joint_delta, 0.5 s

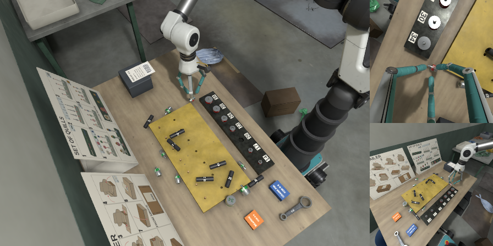R joints 90 84 -116 102 -89 62 -159, 390 -414 46, 1 12 -99, 100 -9 0, 29, tips 0 -21 199, 18 10 200, -19 10 199. Torso joints 431. Base. Camera 765 130 946, -25 -43 -87, -82 57 -4

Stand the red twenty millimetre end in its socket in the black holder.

R491490495490504490468501i500500500m500500500 B500500500
